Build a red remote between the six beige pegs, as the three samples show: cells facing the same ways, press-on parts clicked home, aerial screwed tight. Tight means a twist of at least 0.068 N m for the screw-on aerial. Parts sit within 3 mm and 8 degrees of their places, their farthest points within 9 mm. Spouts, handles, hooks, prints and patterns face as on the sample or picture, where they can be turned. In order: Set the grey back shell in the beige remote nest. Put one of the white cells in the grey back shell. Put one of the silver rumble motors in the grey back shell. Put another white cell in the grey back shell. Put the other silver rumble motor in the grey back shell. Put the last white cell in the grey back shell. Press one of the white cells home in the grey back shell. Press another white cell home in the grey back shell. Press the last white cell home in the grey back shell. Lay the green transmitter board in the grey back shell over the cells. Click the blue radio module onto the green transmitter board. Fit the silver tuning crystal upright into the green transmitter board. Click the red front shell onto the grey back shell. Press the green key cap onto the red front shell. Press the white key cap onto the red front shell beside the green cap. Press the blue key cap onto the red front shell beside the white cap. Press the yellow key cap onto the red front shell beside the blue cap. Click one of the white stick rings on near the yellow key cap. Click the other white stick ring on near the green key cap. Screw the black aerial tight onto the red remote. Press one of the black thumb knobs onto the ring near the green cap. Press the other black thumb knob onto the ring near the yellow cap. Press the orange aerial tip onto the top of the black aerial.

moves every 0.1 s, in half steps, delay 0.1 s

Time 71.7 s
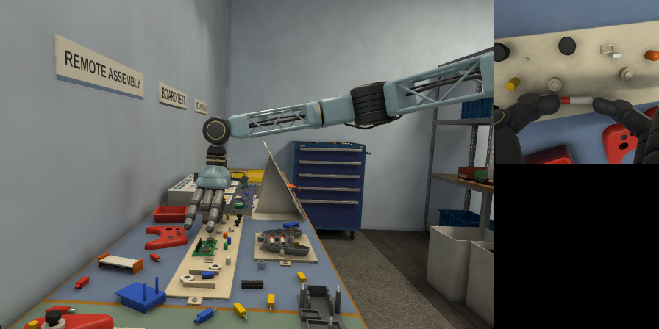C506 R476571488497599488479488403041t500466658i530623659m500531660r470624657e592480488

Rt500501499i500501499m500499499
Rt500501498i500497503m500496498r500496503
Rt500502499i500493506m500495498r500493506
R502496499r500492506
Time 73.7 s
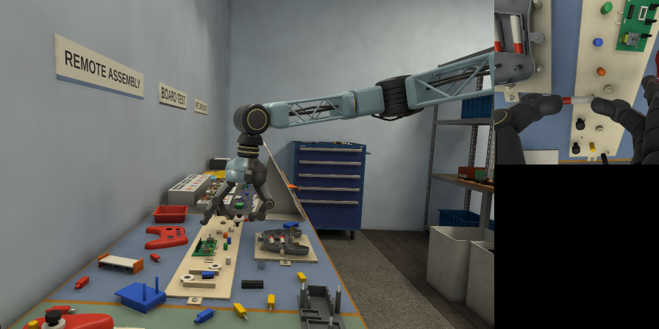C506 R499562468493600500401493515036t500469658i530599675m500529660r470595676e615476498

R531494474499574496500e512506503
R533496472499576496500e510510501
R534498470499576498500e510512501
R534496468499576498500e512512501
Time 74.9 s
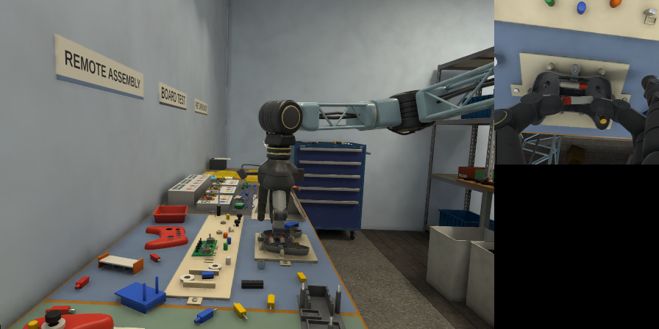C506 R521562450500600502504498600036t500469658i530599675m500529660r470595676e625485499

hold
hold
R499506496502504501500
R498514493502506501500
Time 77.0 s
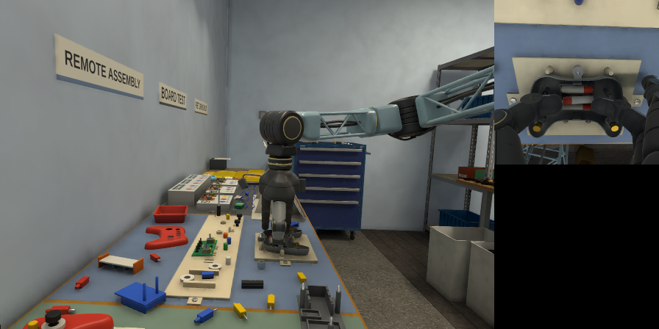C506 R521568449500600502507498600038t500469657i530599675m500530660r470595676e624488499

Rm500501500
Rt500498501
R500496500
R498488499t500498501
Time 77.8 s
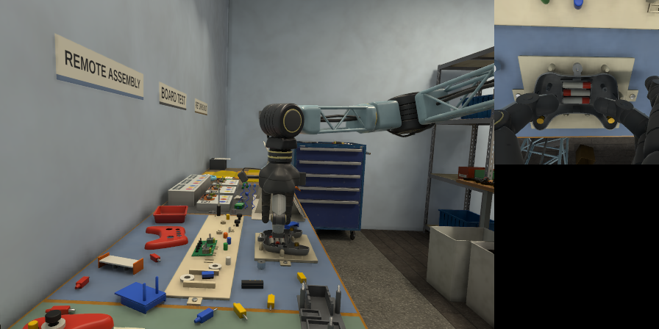C506 R521562449500600503508497600048t500463660i530606671m500535662r470604672e624486499

R507474471498498499500t500490514i500513491m500506511r500516489
R510486459t500490510i500508494m500511510r500512491e490504497
R512498453496496501500t500490505i500506495m500512506
R511504457r500502498
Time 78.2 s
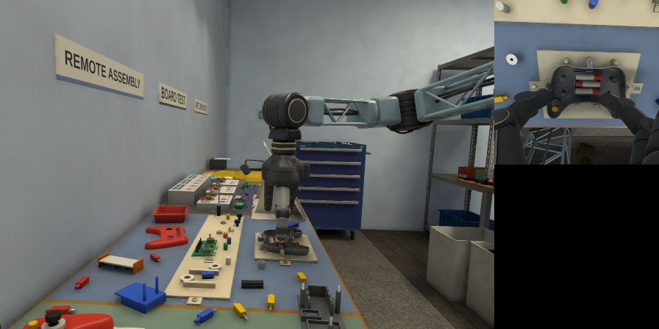C506 R523558442500600502507498600073t500450675i530622659m500547677r470623658e623484499

R508506465i500505496
R505508474m500502500r500501499
R503508482498498499500t500499500i500504496r500503497
Rt500499500i500501499e499510498
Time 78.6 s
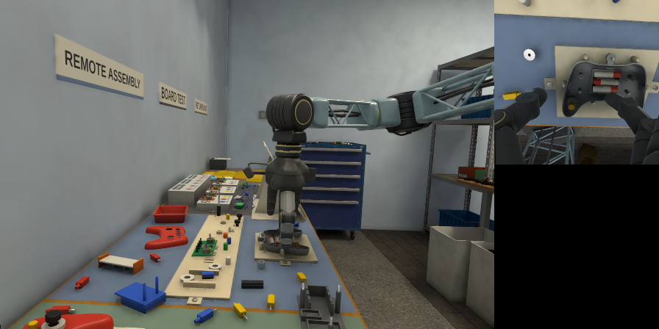C506 R524559436499600501506499600085t500444676i530625657m500553678r470622659e621485499

hold
hold
hold
Re499480504
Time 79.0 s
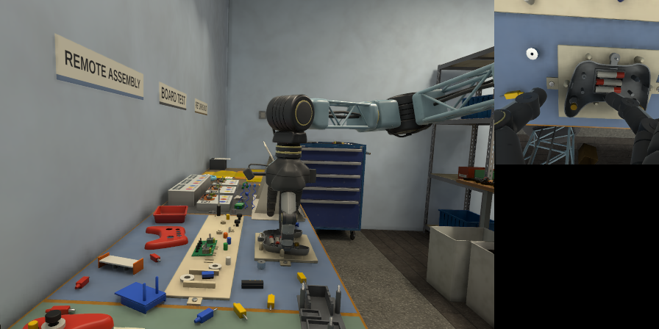C506 R524560435500600500505500600086t500444676i530625657m500554678r470622659e621486498

Re492454506
Re489426509
Re484422506
Re482416503
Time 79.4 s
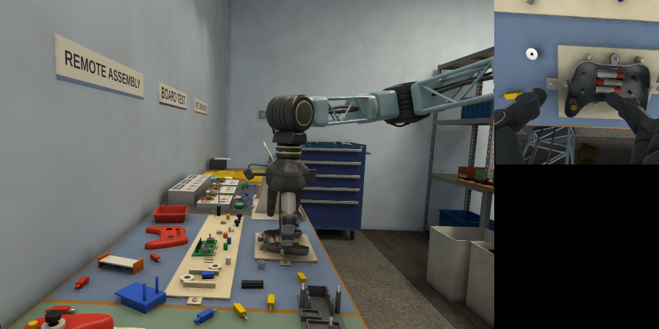C506 R524560435499600500505500600086t500444676i530625657m500554678r470622659e619474500

Re482416503
hold
Re483422495
R502500501e474408488
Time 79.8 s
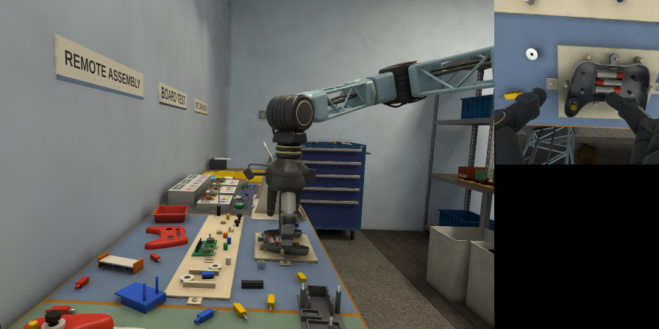C506 R524560435499600500505500600086t500444676i530625657m500554678r470622659e616463500

Re475404486
Re477428485
Re475424480
Re475426478
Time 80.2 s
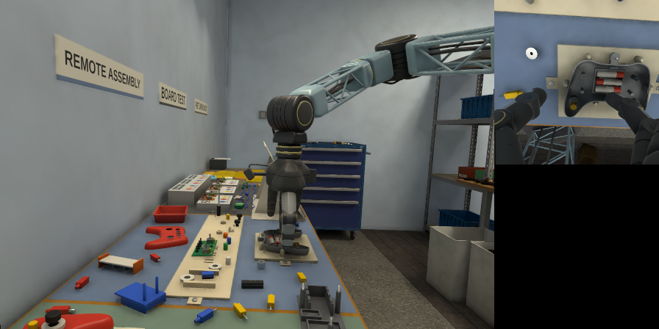C506 R524560435499600500505500600086t500444676i530625657m500554678r470622659e610441496

Re471428473
Re474432474
R502500501e470434468
Re470436466
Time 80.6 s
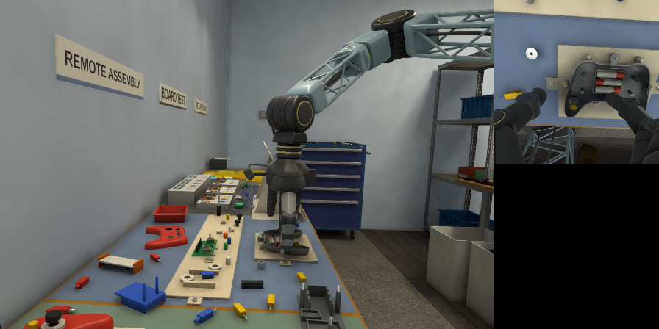C506 R524560435499600500505500600086t500444676i530625657m500554678r470622659e604427490

Re469438464
Re471442464
R500498500e470444462
Re470446460
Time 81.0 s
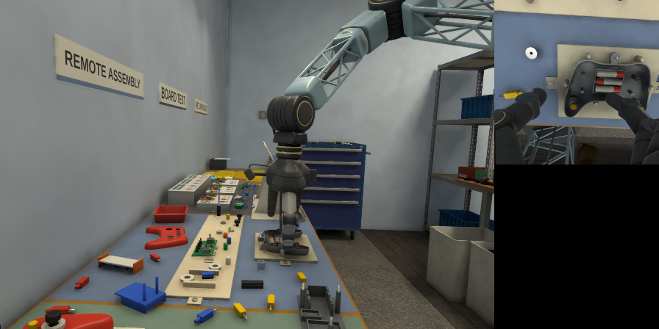C506 R524560435499600500505500600086t500444676i530625657m500554678r470622659e600418485

Re469448457
Re469450455
Re469456455
Re471460456
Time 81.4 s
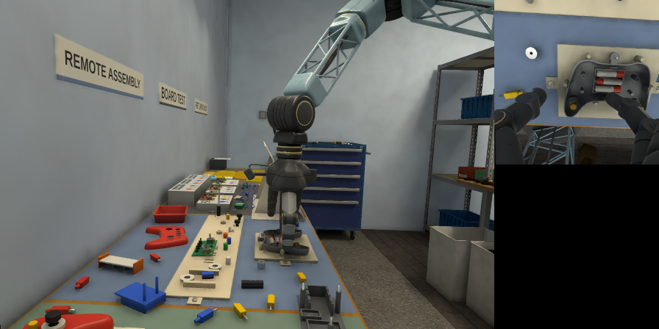C506 R524560435499600500505500600086t500444676i530625657m500554678r470622659e593407476

Re471462456
Re471464456
R500498500501502498500e471466456
Re471468456
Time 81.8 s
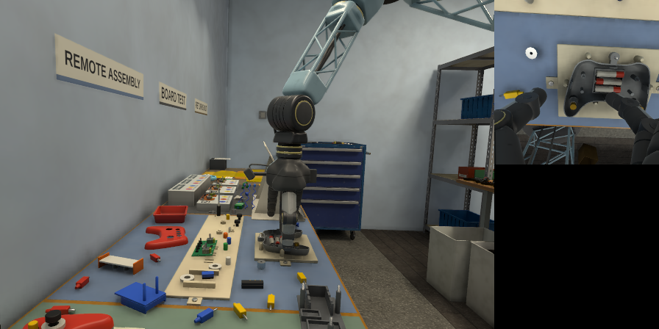C506 R524560435499600500505500600086t500444676i530625657m500554678r470622659e588399467

R500500500e474470455
R500500500e475474457
Re477476458
Re477476458
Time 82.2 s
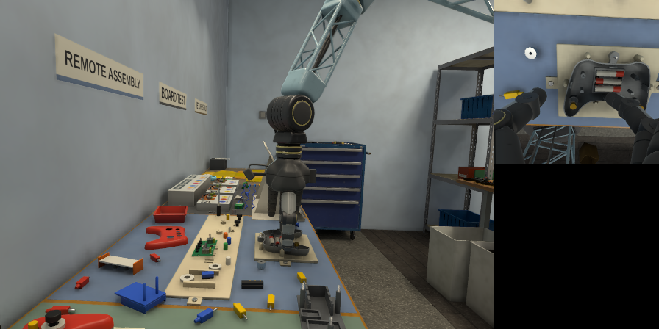C506 R524560435500600500505500600086t500444676i530625657m500554678r470622659e582393458

Re477478458
Re478482460
Re480484463
Re483486466
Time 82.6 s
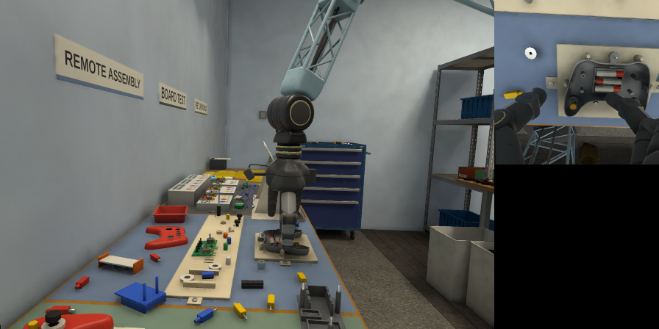C506 R524560435500600500505500600086t500444676i530625657m500554678r470622659e578389450

hold
hold
hold
R500508500
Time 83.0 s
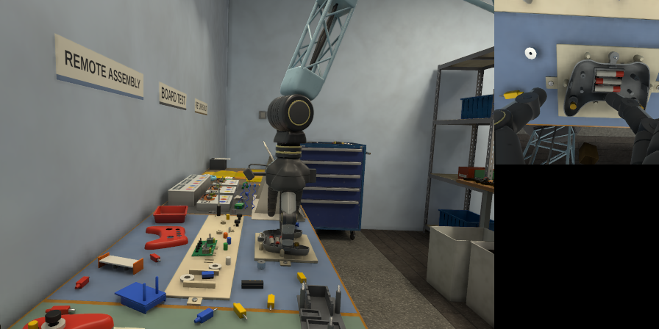C506 R524560435500600500505500600086t500444676i530625657m500554678r470622659e575387446

R500516500
R500518500
R499514502
R500512500
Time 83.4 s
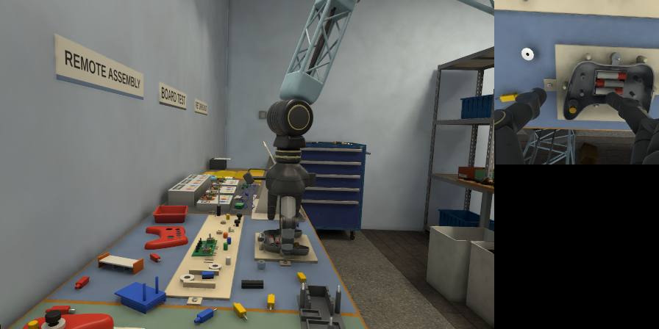C506 R524563435500600500505500600086t500444676i530625657m500554678r470622659e573389446

R498512499
R499516498
R498520499
R500520500
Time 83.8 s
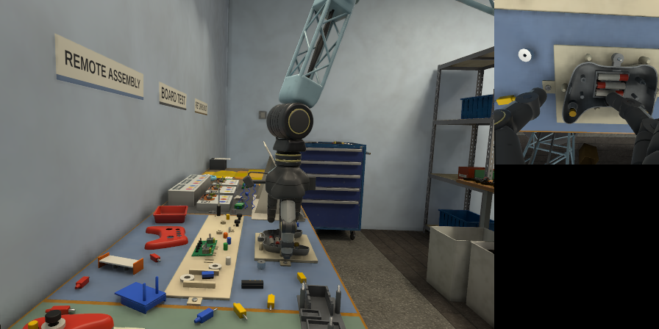C506 R524564435500600502506498600086t500444676i530625657m500554677r470622659e571390444

R500524500496498501500
R500530500
R498532499
R499532496m500502504
